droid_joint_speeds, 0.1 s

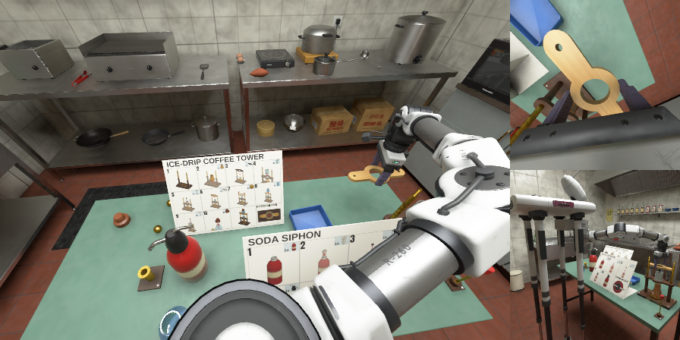R joints 76 109 -119 60 -59 76 -93, 669 -503 971, 1 -1 -100, 93 -36 1, 82. Torso joints 682. Base. Head -7 46. Camera 250 -10 1475, 69 -8 -72, -12 -99 0

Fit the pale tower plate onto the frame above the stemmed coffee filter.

[0.04, 0.25, 0.18, -0.21, 0.12, 0.40, -0.17, 0.34, 0.000, 0.000, 0.000, 0.00, 0.00, 0.00]
